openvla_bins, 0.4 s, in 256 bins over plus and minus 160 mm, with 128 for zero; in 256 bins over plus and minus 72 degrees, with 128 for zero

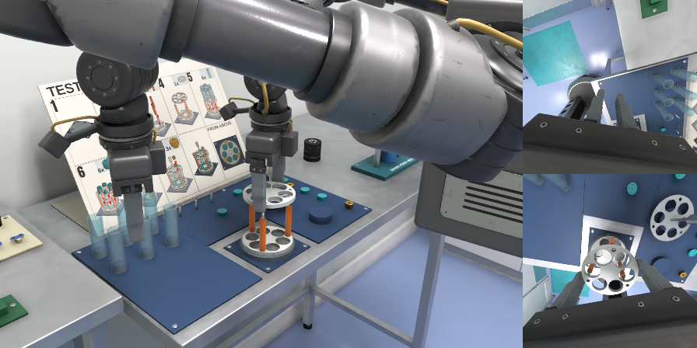R 14 31 890, 0 91 41, 34 -39 86, 91. L -168 70 678, -1 91 41, -31 -40 87, 21. Base. Camera 492, 1 -91 -42

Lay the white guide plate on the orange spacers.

127 130 127 128 131 129 199 128 128 128 128 128 128 49 128 128 128
